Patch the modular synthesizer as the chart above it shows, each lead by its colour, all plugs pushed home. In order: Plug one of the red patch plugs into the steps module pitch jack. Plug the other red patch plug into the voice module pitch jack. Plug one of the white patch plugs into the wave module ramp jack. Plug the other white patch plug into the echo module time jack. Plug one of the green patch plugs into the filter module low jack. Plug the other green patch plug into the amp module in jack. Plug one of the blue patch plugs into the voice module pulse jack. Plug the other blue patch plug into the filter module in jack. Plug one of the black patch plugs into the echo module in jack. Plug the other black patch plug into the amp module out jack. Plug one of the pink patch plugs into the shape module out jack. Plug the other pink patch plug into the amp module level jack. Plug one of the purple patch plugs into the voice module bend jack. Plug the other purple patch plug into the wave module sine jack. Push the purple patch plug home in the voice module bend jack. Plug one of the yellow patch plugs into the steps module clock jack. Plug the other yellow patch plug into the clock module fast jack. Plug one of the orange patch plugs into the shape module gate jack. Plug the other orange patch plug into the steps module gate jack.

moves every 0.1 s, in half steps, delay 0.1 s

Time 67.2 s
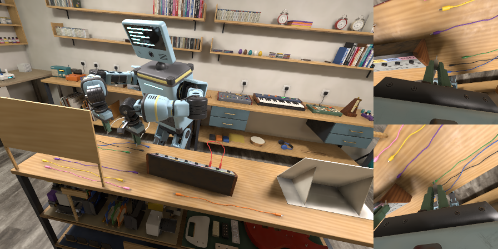C528 R402631458509599514419499558011e367574521 L448635439509599514419499558011e518575432

hold
B495503508
B486507524
B476512541
B468516554
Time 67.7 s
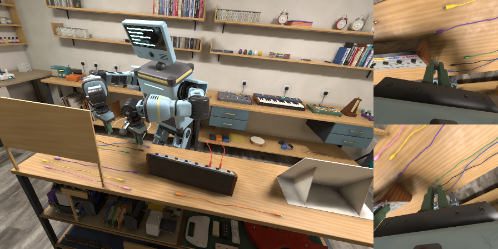C528 R409632456509598515416499554011e375574517 L456635439510598515416500554011e532575439

B463519563
B461519566
B462518563
B468516555
B476512543
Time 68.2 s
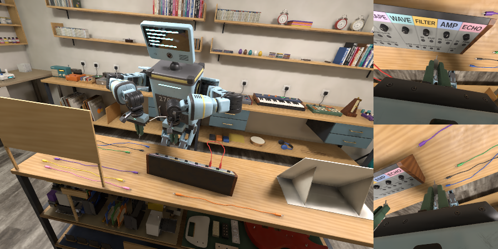C528 R455631457504599516406498533011e406574508 L504635451505599516406499533011e577575467

B485507526
hold
hold
hold
hold
